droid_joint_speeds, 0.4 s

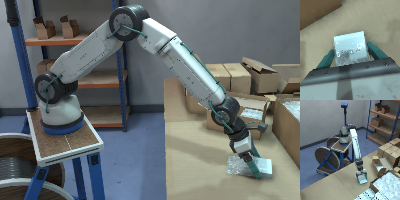R joints 48 49 87 11 13 165, 776 -612 17, 38 -35 -86, -68 -73 0, 100. Camera 105 -1205 608, 39 84 -38, 90 -44 -4

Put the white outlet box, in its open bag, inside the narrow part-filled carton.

[0.00, 0.00, 0.00, 0.00, 0.00, 0.00, 0.23]
